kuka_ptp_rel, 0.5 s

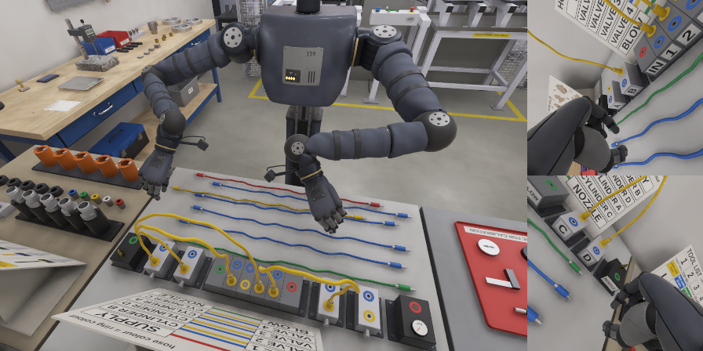R joints 37 68 -50 118 30 -70 45, 516 -366 105, 7 -29 -96, 100 3 6, 10, tips 15 29 124, 16 65 125, 7 44 74, -10 40 66, -21 39 60. L joints 75 24 -95 104 34 -112 83, 520 150 104, -8 48 -87, -96 -27 -6, 10, tips 15 -29 124, 15 -65 125, 7 -43 74, -10 -40 66, -21 -39 59. Torso joints 765. Base. Camera 940 94 674, -69 -20 -70, -24 97 -4

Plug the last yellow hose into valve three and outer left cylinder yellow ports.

R: PTP_REL {A1 -2.84, A2 0.19, A3 -8.54, A4 7.62, A5 -17.81, A6 -12.56, A7 4.13}
L: PTP_REL {A1 8.68, A2 -0.90, A3 -22.43, A4 10.31, A5 1.72, A6 -0.82, A7 3.64}
L: GRIP(10.3)
